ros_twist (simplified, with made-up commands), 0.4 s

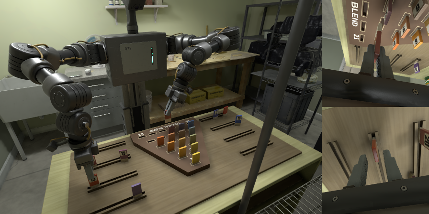R 586 -377 100, 0 0 -100, -100 4 0, 30. L 450 6 167, -2 -47 -88, 100 -4 -1, 7. Base. Camera 1085 -324 571, -80 38 -46, 44 90 -4

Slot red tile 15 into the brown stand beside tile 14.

right_twist: {linear: {x: 0.000, y: 0.000, z: 0.000}, angular: {x: 0.00, y: 0.00, z: 0.00}}
right_gripper: {position: 0.030}
left_twist: {linear: {x: 0.022, y: -0.087, z: -0.101}, angular: {x: 0.00, y: 0.00, z: 0.00}}
left_gripper: {position: 0.004}
cmd_vel: {linear: {x: 0.000, y: 0.000}, angular: {z: 0.000}}
